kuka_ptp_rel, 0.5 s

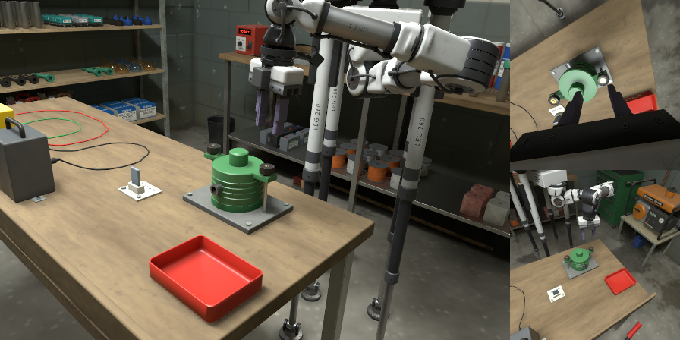R joints -40 103 71 112 71 99 137, 646 -148 206, 2 -5 -100, 55 83 -3, 46. Torso joints 619. Base. Camera 1417 102 455, -86 -31 -40, -36 93 5

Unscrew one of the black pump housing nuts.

PTP_REL {A1 2.46, A2 -1.43, A3 3.75, A4 -2.31, A5 2.58, A6 0.66, A7 13.22}
